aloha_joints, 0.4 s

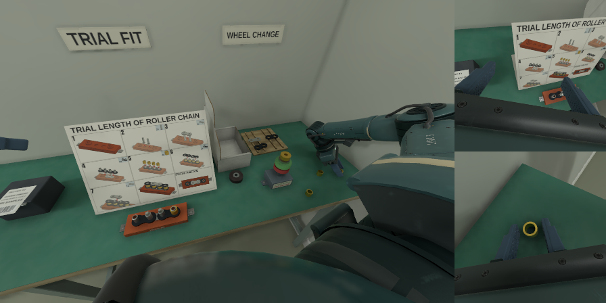R joints 89 77 -127 71 -103 91 148, 247 -665 18, -61 -35 -71, -50 86 1, 38. L joints 108 69 -87 110 -81 62 6, 512 244 333, 56 -43 -71, -61 -80 1, 110. Torso joints 396. Base. Head -29 42. Camera 103 -40 510, 65 -35 -67, -48 -88 0
[1.893, 1.213, -1.526, 1.916, -1.406, 1.074, 0.098, 1.00, 1.545, 1.342, -2.208, 1.233, -1.800, 1.592, 2.576, 0.34, 0.396, 0.000, 0.000, 0.000, -0.498, 0.735]

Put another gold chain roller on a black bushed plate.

[1.893, 1.213, -1.526, 1.916, -1.406, 1.074, 0.098, 1.00, 1.545, 1.342, -2.207, 1.232, -1.800, 1.592, 2.575, 0.00, 0.396, 0.000, 0.000, 0.000, -0.497, 0.735]
